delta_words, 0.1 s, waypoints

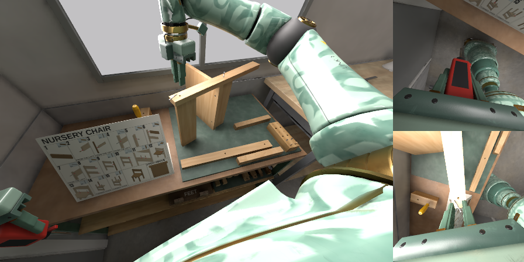R -58 233 419, -2 100 -2, 70 -1 -71, 18. L -406 392 11, 13 96 -26, 90 0 45, 42. Base. Head -27 50. Camera 628, 0 77 64, 100 0 0

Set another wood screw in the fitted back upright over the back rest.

R up 14 near 1 tipaway 0 L up 1 tipaway 0 close 10 B500500500 E501500
